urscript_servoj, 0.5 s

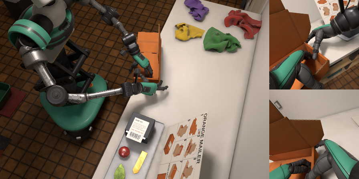R joints 67 39 -67 78 95 -31 41, 638 -47 865, -9 84 -54, 99 1 -15, 96, tips 16 -25 118, 21 93 127, 4 132 119, -12 44 117, -18 34 83. L joints 48 17 -46 98 27 -76 50, 551 -29 840, -6 -29 -95, -99 11 3, 95, tips 16 8 123, 21 -96 126, 4 -106 125, -13 -107 122, -28 -104 102. Torso joints 214. Base. Camera 819 -864 2073, -18 51 -84, 94 34 0
servoj([1.1661, 0.6812, -1.1767, 1.3612, 1.6580, -0.5482, 0.7224]) # right
rq_move(0) # right
set_thumb([0.016, -0.025, 0.118]) # right
set_index([0.021, 0.093, 0.127]) # right
set_middle([0.004, 0.132, 0.119]) # right
set_ring([-0.012, 0.044, 0.117]) # right
set_little([-0.018, 0.034, 0.083]) # right
servoj([0.8434, 0.2947, -0.8058, 1.7135, 0.4696, -1.3291, 0.8772]) # left
rq_move(3) # left
set_thumb([0.016, 0.008, 0.123]) # left
set_index([0.021, -0.096, 0.126]) # left
set_middle([0.004, -0.106, 0.125]) # left
set_ring([-0.013, -0.107, 0.122]) # left
set_little([-0.028, -0.104, 0.102]) # left
set_torso([0.214])
set_base([0.000, 0.000, 0.0000])

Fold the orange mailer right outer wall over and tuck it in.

servoj([1.2036, 0.6590, -1.2028, 1.3105, 1.7153, -0.6122, 0.7216]) # right
set_thumb([-0.004, -0.020, 0.116]) # right
set_index([0.021, 0.092, 0.127]) # right
set_ring([-0.012, 0.042, 0.117]) # right
servoj([0.8443, 0.2936, -0.8050, 1.7056, 0.4767, -1.3220, 0.8690]) # left
rq_move(5) # left
set_thumb([0.015, 0.008, 0.123]) # left
set_index([0.023, -0.097, 0.126]) # left
set_middle([0.004, -0.107, 0.125]) # left
set_ring([-0.012, -0.107, 0.121]) # left
set_little([-0.028, -0.104, 0.103]) # left
set_base([0.000, 0.000, -0.0004])
